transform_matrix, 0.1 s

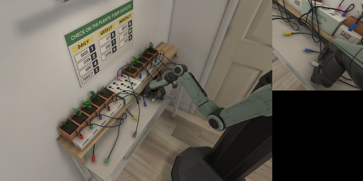R 204 -518 14, 16 14 -98, 65 -76 0, 13, tips 22 34 128, 23 79 130, 8 53 90, -14 49 79. Base. Camera 733 48 884, -39 -57 -72, -83 56 0
matrix: 0.746 0.646 0.163 0.204 0.632 -0.763 0.137 -0.518 0.213 0.001 -0.977 0.014; gripper: 0.013; thumb: 0.022 0.034 0.128; index: 0.023 0.079 0.130; middle: 0.008 0.053 0.090; ring: -0.014 0.049 0.079
base: 0.000 0.000 0.000

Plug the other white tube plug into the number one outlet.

matrix: 0.747 0.645 0.161 0.204 0.631 -0.764 0.135 -0.520 0.210 0.001 -0.978 0.012; thumb: 0.022 0.034 0.129; middle: 0.008 0.053 0.089
